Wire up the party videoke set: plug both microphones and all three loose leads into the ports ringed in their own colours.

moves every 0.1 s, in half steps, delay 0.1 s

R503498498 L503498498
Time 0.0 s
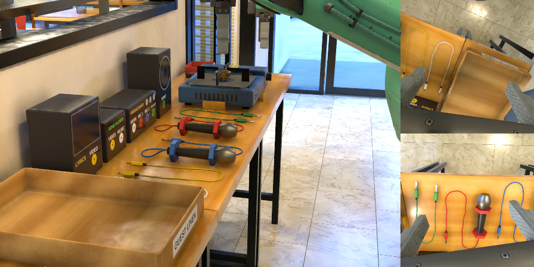C518 R548563658500600501494501400110e640510668 L513544526501600500495500400110e528503436

R503502498 L503504498
R502516499e496520501 L502518499e500520503
R502534499e496540501 L500534497e500538503
R502546499e497550502 L500546497e498550501
R502548499e497548502 L502548499e496550501
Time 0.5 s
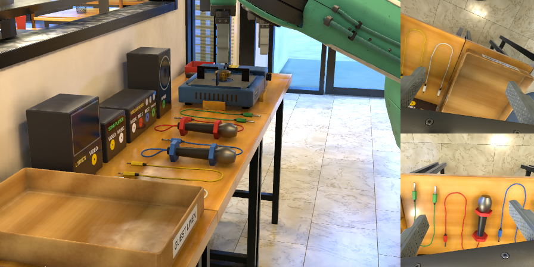C518 R548569658501600501494501400110e640513668 L513550526501600499495500400110e528507436

R503548498e497546502 L503548498e496548501
R502538496e496542501 L503540498e498542501
R502522496e497536500 L503524498e502532503
hold
hold
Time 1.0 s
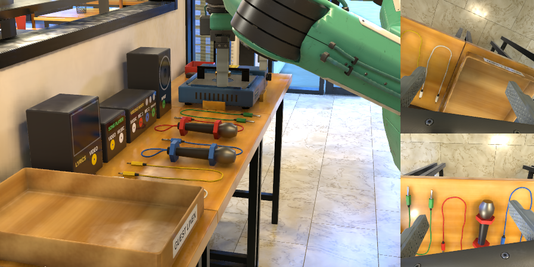C518 R548579658500600501494501400110e640525668 L513560526501600500495500400110e528518436

hold
hold
L500500497
B501498500
B504489500
